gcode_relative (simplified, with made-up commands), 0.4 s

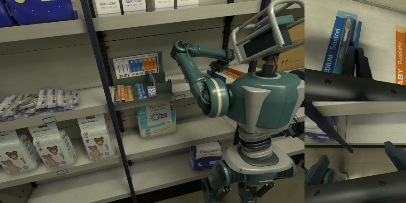R 223 -356 791, 60 23 -77, 35 -94 0, 110. L 476 38 1190, 70 10 -70, 14 -99 0, 5. Base. Camera -589 492 1595, 88 -1 -48, -6 -99 -9

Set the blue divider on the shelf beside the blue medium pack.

T2 G91 G1 X-0.3 Y0.2 Z-4.1 A0.0 B0.0 C0.0 S0.0
